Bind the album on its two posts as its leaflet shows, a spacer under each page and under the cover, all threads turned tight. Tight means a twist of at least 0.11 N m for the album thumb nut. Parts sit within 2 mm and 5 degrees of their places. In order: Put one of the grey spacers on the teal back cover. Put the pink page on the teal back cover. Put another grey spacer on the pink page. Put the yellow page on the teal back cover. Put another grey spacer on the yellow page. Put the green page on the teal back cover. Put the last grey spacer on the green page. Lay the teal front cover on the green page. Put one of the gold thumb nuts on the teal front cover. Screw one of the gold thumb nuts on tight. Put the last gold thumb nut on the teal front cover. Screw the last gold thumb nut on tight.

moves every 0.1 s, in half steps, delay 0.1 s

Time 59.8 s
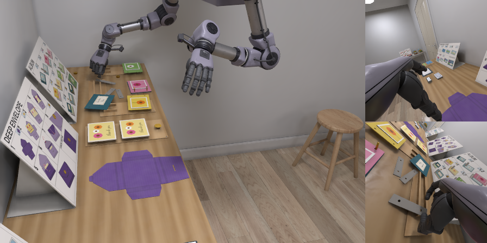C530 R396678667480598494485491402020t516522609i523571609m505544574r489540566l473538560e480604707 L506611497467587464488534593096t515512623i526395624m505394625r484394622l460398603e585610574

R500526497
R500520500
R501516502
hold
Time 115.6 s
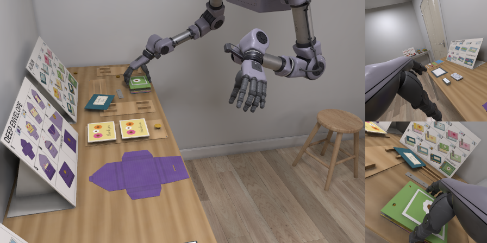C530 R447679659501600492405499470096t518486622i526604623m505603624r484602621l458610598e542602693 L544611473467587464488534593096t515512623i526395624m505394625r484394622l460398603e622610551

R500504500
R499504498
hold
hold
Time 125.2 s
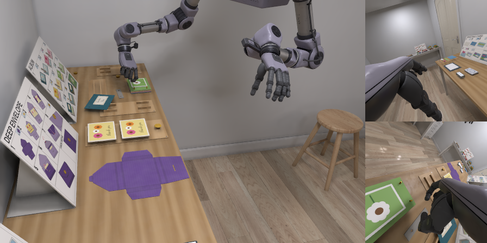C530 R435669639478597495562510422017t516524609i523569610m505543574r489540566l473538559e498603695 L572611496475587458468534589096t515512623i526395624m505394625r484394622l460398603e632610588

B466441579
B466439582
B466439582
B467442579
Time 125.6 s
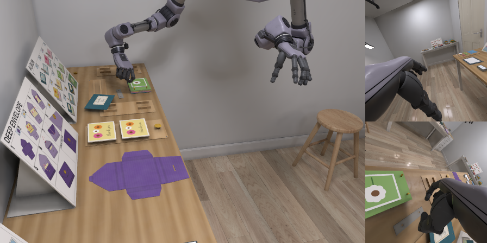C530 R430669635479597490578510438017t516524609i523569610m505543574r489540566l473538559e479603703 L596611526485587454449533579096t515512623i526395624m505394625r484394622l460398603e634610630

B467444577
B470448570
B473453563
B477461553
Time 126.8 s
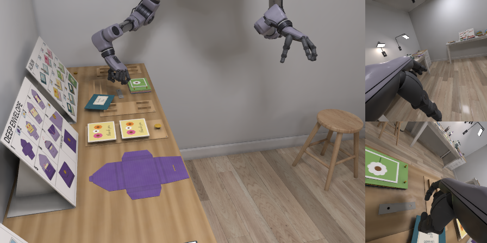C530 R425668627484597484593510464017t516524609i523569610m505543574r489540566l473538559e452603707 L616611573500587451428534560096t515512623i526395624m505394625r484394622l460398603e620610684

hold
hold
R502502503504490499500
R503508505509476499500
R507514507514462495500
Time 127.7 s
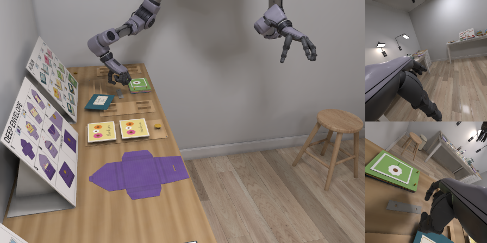C530 R427673630494600493600506501017t516524609i523569610m505543574r489540566l473538559e454605687 L616611574501587451427534560096t515512623i526395624m505394625r484394622l460398603e620610684

R505522504513478491500
R502514503
hold
hold
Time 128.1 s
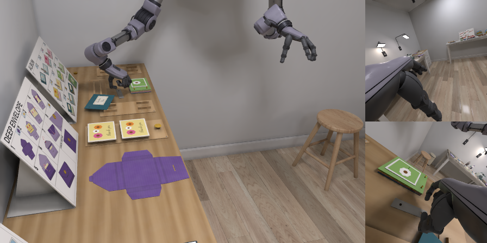C530 R428677631500600500599500515017t516524609i523569610m505543574r489540566l473538559e455604679 L616611573501587451428534560096t515512623i526395624m505394625r484394622l460398603e620610684

R501500502500500500500
hold
hold
hold
R499510498
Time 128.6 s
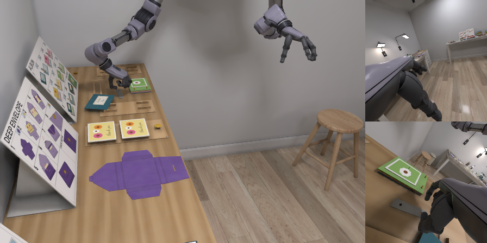C530 R428677631500600500599500515017t516524609i523569610m505543574r489540566l473538559e456604679 L616611574500587451428534560096t515512623i526395624m505394625r484394622l460398603e620610684

R500520500
R502532499
R502536499
R499532498
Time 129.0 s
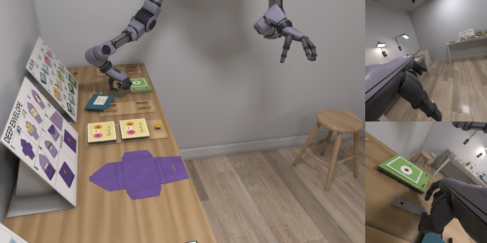C530 R428682631500600500599500515017t516524609i523569610m505543574r489540566l473538559e456603675 L616611574500587451428534560096t515512623i526395624m505394625r484394622l460398603e620610684

R500526500
R500520500
R500514500
R499506498
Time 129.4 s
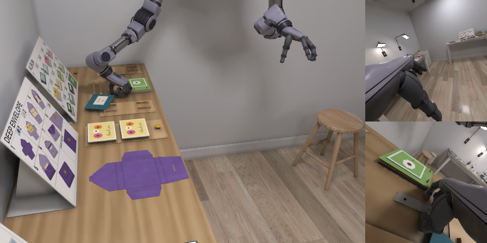C530 R428687631500600500599500515017t516524608i523569609m505543574r489540566l473538559e456601671 L616611574501587451428534560096t515512623i526395624m505394625r484394622l460398603e620610684

hold
hold
Rt500503501i500497501
Rt499504501i499496501
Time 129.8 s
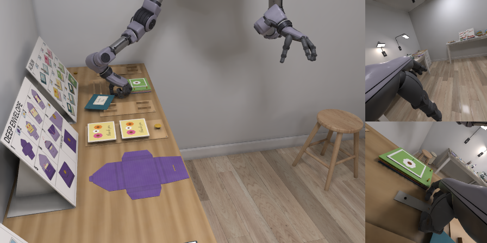C530 R428687631500600500599500515016t516525608i523569609m505543574r489540566l473538559e456601670 L616611574500587451428534560096t515512623i526395624m505394625r484394622l460398603e620610684

Rt499504500i499496500
Ri499495500
Ri500495500
hold
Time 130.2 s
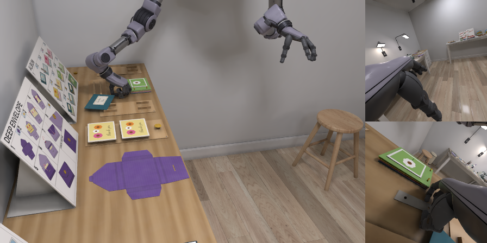C530 R428687631500600500599500515009t515529608i522563609m505543574r489540566l473538559e456601670 L616611574500587451428534560096t515512623i526395624m505394625r484394622l460398603e620610684

Rt500499500i500499500
Rt501502499i500498499m500500497r500500498l500500498
R501500502r500500497
R501492502t501504499i500496499m500500497r500500497l500500497
R500484503m500500497r500500497
R498478501m500500497r500500497l500500498
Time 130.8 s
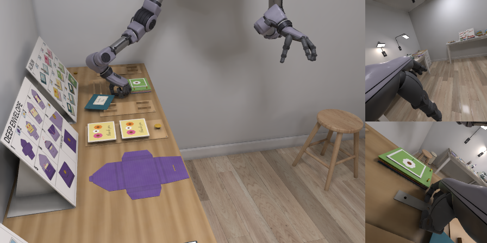C530 R428686631500600500599500515009t516529608i522562609m505544571r489540563l473538557e456602672 L616611573500587451428534560096t515512623i526395624m505394625r484394622l460398603e620610684

R500470500498502501500t500504499i500496499m500500497r500500497l500500498
R503456500496508505500m500500497r500500497l500500498
R505448504488518511500m500500497r500501498l500501498
R509446509478532518500
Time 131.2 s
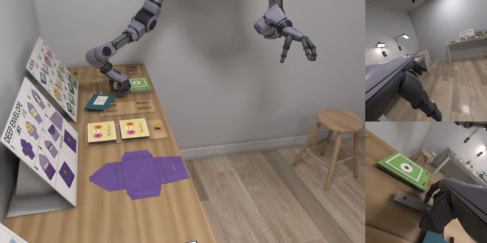C530 R428679631497600498599503512009t515529608i522562610m505544567r489540559l473538554e456605684 L616611573500587451428534560096t515512623i526395624m505394625r484394622l460398603e620610684

R515452511471542521500i500495498m500501498r500501499l500501498
R520460511462550519500
R520468508457556516500
R521476509459560507500
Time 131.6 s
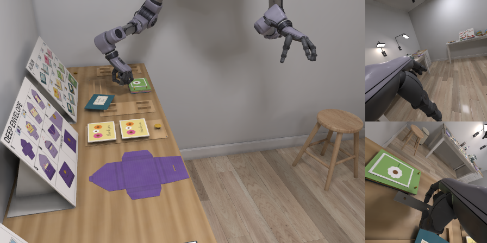C530 R431669632479596481596517479009t515529608i522562610m505545564r488541558l473539552e455604715 L616611573500587451428534560096t515512623i526395624m505394625r484394622l460398603e621610684

R522482507460562499500
R522488507466564490500
R519492506476566480500
R515498504488564472500
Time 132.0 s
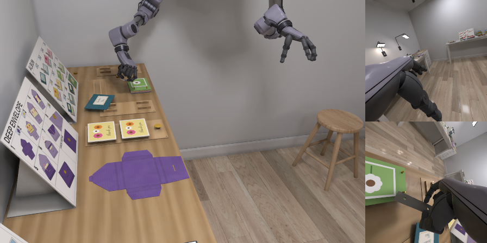C530 R435666633470591470577505437009t515529608i522562610m505545564r488541558l473539552e459598734 L616611574500587451428534560096t515512623i526395624m505394625r484394622l460398603e620610684

R513504501496562466500
R513512501505562462500
R511520502517560461500
R509530499522556462500
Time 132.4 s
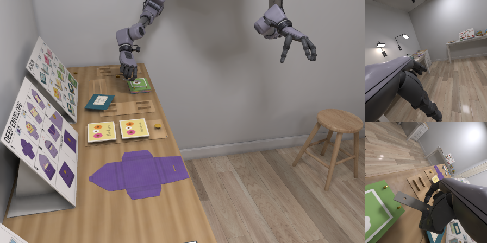C530 R438667634483597482542490410010t515529608i522562610m505545564r488541558l473539552e465601735 L616611574500587451428534560096t515512623i526395624m505394625r484394622l460398603e620610684

R508538497524550468500
R506540498518532480500
R504534499510518490500
R501518502505506497500
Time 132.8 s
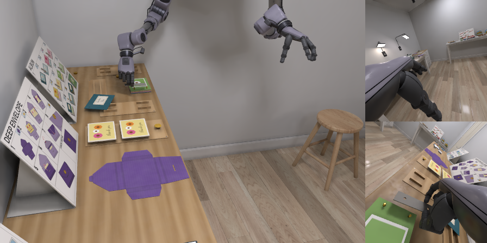C530 R440675635499600499512499401010t515529608i522562610m505545564r488541558l473539552e471606728 L616611573501587451428534560096t515512623i526395624m505394625r484394622l460398603e620610684

hold
hold
hold
hold
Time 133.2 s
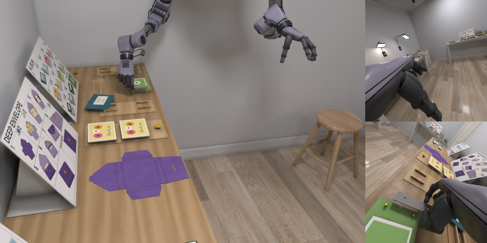C530 R440676635500600500511500401010t515529608i522562610m505545564r488541558l473539552e471607728 L616611574500587451428534560096t515512623i526395624m505394625r484394622l460398603e620610684

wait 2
R512504516497500495500
R522506531493498493500
R524508537493498493500
R520508528495498493500
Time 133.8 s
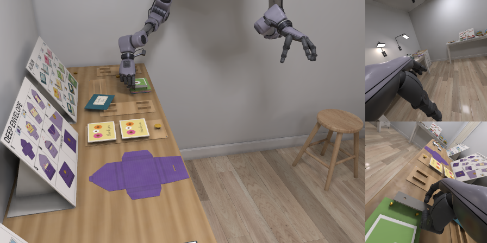C530 R443677639503600497511497401010t515529608i522562610m505545564r488541558l473539552e471604734 L616611574500587451428534560096t515512623i526395624m505394625r484394622l460398603e620610684

R510508515497500495500
R505508507
R501506502
R499504498
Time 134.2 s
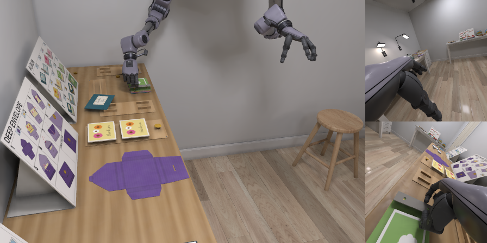C530 R445679642506600495511495401010t515529608i522562610m505545564r488541558l473539552e471603736 L616611574500587451428534560096t515512623i526395624m505394625r484394622l460398603e620610684

R499504498
R500504500
hold
R501504502
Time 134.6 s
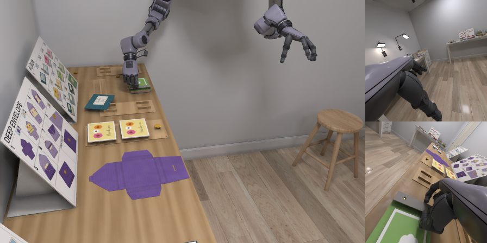C530 R445680642506600495511495401010t515529608i522562610m505545564r488541558l473539552e471603735 L616611573500587451428534560096t515512623i526395624m505394625r484394622l460398603e620610684

hold
R500504500
R499504498
hold
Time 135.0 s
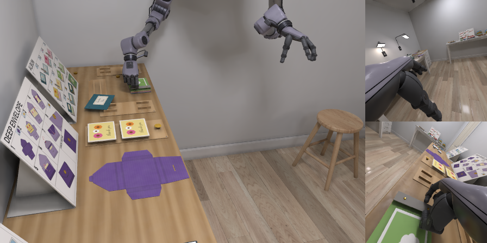C530 R445680642506600495511495401010t515529608i522562610m505545564r488541558l473539552e472604735 L616611574500587451428534560096t515512623i526395624m505394625r484394622l460398603e620610684

hold
hold
R500504500
R500506500
R500506500
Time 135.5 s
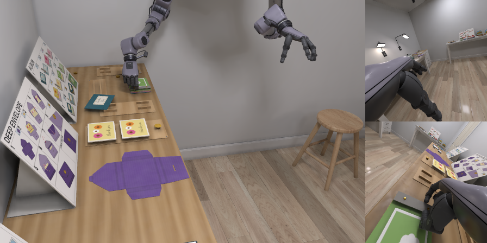C530 R445681642506600495511495401010t515528608i522562610m505545564r488541558l473539552e472604734 L616611574500587451428534560096t515512623i526395624m505394625r484394622l460398603e620610684

hold
hold
hold
Rt500504500i500496498r500501500l500501500
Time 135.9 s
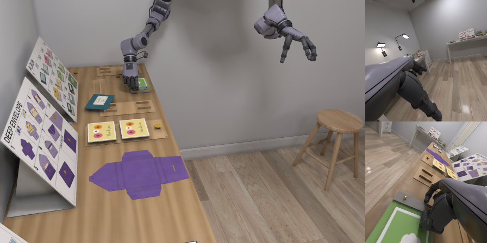C530 R445682642506600495511495401010t515528608i522562610m505545564r488541558l473539552e472604734 L616611574500587451428534560096t515512623i526395624m505394625r484394622l460398603e620610684

Rt500502500i500498499
Rt500500499i500501500r500499500l500499500
Rt500499499r500499500l500499500
Ri500501500
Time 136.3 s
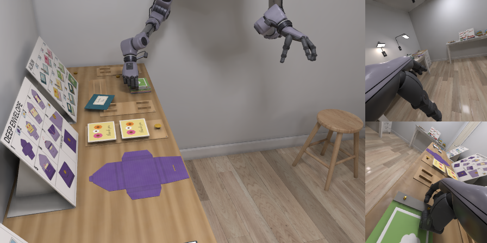C530 R445682642506600495511495401010t515528608i522562610m505545564r488541558l473539552e472604734 L616611574500587451428534560096t515512623i526395624m505394625r484394622l460398603e620610684

Rt500497500i500504500m500499502r500500502l500500502
Rt500494500i500507500m500499505r500499505l500499504
Rt500496501m500500506r500499506l500499505
Rm500500506r500499505l500499505
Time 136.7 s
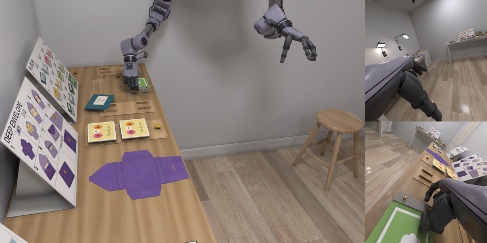C530 R445681641506600495511495401017t515524608i523568610m505544569r489540562l473538556e472604734 L616611573500587451428534560096t515512623i526395624m505394625r484394622l460398603e620610684

Rm500500505r500500503
Rr500500502
R501494502
R501486502
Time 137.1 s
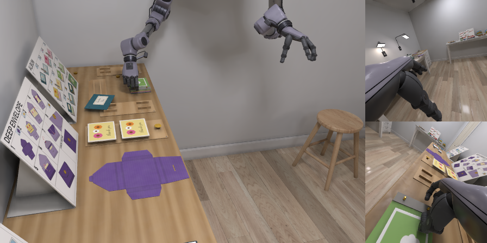C530 R445681642506600495511495401017t515524608i523569610m505544574r489540566l473537559e472604734 L616611573500587451428534560096t515512623i526395624m505394625r484394622l460398603e620610684

R500470500
R500456500
R500450500
R500456500
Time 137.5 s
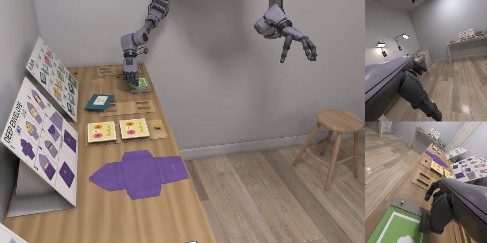C530 R445673642505600495511495401018t515523609i523569610m505544574r489540566l473537559e469601738 L616611573500587451428534560096t515512623i526395624m505394625r484394622l460398603e620610684

R500470500
hold
R500498500
hold
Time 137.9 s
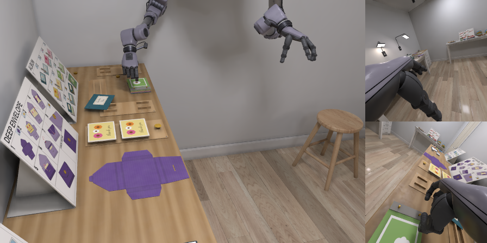C530 R445669642506600495511495401018t515523609i523569610m505544574r489540566l473537559e467599740 L616611574500587451428534560096t515512623i526395624m505394625r484394622l460398603e620610684

hold
Rt500497503i500506502m500500503r500500501
Rt499483512i502524506m500509520r500501511l500500504
Rt499463512i504542503m500540538r499517536l500504525
Rt500449498i505548494m500575530r495562545l493536545
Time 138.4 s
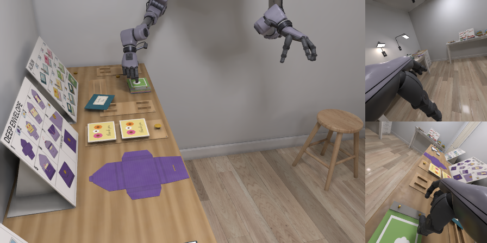C530 R445669642506600495511495401054t514505621i525594616m505555598r489542582l473536568e467599740 L616611573500587451428534560096t515512623i526395624m505394625r484394622l460398603e620610684

Rt501457486i504535490m500573511r492588522l484578525
Ri502521491l483581494
Ri501509495m500521492r497530490l490546481
Rm500509495r499511493l497513489
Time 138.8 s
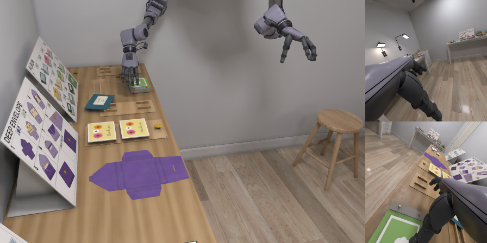C530 R445669642506600495511495401096t516476617i529632605m505628609r482627605l456620588e467599740 L616611573500587451428534560096t515512623i526395624m505394625r484394622l460398603e620610684

Rl499505494
R499496498498502501500t500498499i500497503m500498503r500500501l500499501
R494484495496508505500t500511508i499494506m500493507r501493506l501495506
R487472489491518511500i499491508m500490509r501490509l502491510
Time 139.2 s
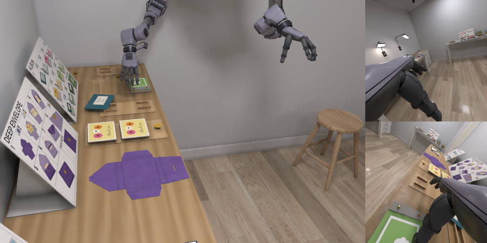C530 R445668641504600494509494401096t515468613i529630607m505630609r482629605l456621587e467599740 L616611573500587451427534560096t515512623i526395624m505394625r484394622l460398603e620610684

R479468481484534519500i499489508m500489508r501490509l502490509
R472472474476548525500i499489508m500492506r501490508l501495504
R466480470470556524500i499495504m500494504r500495503l501496503
R465486468468554520500i500496503m500495503r500496502
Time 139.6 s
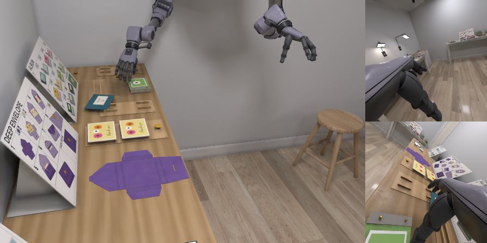C530 R438662636487597481481478404096t515475617i527617617m505618618r483617615l458612595e480603741 L616611574500587451428534560096t515512623i526395624m505394625r484394622l460398603e620610684

R469492470473546514500i500497502m500497502
R473496472477540509500t500501500
R474498474479536505500t500503500
R470500468477542499500t500503502i500498501m500498501
